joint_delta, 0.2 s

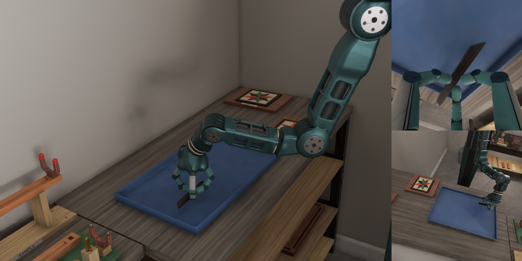R joints -33 13 93 -18 -70 -148, 463 224 59, 1 6 -100, -100 -5 -1, 19, tips 0 -19 136, 15 9 136, -15 9 137. Torso joints 789. Base. Camera -191 1090 791, 53 -73 -43, -82 -57 -5

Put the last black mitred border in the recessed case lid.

R538508510522492596485t500503499i498499498m502499499 B500500500
